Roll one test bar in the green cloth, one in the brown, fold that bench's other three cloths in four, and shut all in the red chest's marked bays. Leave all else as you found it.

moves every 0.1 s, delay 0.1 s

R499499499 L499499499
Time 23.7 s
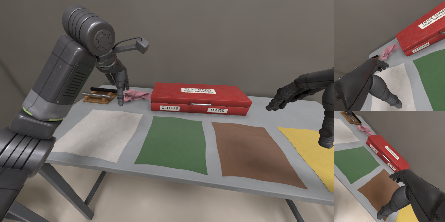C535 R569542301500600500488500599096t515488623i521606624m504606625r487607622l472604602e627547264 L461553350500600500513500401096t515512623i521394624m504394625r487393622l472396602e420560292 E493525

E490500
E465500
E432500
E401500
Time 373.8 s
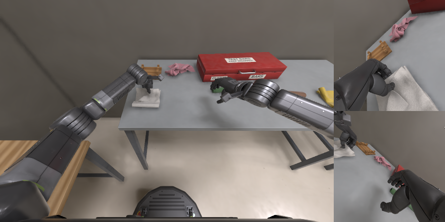C551 R559604361491594533477466591060t515509624i521584625m504584625r487585622l472587610e627567269 L473627396500600506491506401017t515469624i521437625m504437625r487437622l472435610e423586304 E500549

Lm500489500r500488500l501489500
Lm500494500r500492500l501493500
hold
hold
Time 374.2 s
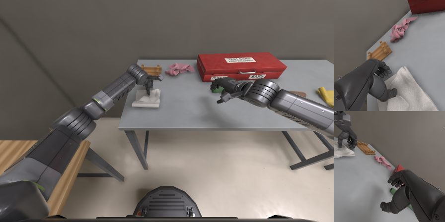C551 R559604361491594533477466591060t515509624i521584625m504584625r487585622l472587610e627567269 L473627396501600507491507401048t515485624i521421625m504421625r487421622l472420610e423586304 E500549

L499500499503499502500
L498500500506498504500
L497500500507497506500
L496500499508496507500
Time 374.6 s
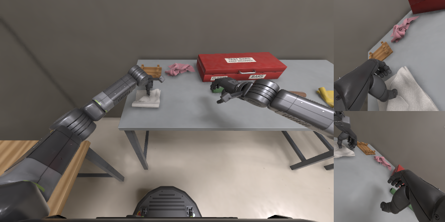C551 R559604361491594533477466591060t515509624i521584625m504584625r487585622l472587610e627567269 L472627396497599511492511401050t515486624i521421625m504421625r487420622l472419610e423587304 E500549

L495501498507496507500
L493500497505497506500
L491498497504497505500
L490498497503497504500
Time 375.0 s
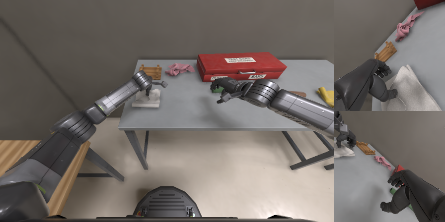C551 R559604361491594533477466591060t515509624i521584625m504584625r487585622l472587610e627567269 L470627396486597520496520402050t515486624i521421625m504421625r487420622l472419610e423589303 E500549

L489498497502497504500
L489498497503497503500
L488499498503496503500
L487499499503496503500
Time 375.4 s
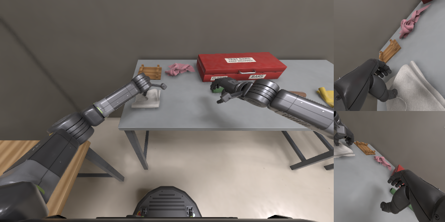C551 R559604361491594533477466591060t515509624i521584625m504584625r487585622l472587610e627567269 L465626396480595524499524403050t515486624i521421625m504421625r487420622l472419610e421590302 E500549

L486498501503497503500
L486498502502497503500
L489498502502497502500
L492498501
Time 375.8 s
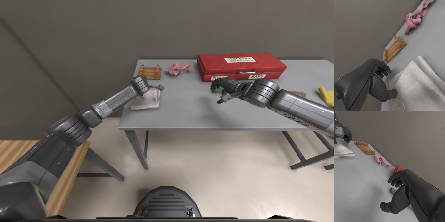C551 R559604361491594533477466591060t515509624i521584625m504584625r487585622l472587610e627567269 L460626396474593526503528404050t515486624i521421625m504421625r487420622l472419610e419590301 E500549

L495499500501499501500
hold
hold
hold
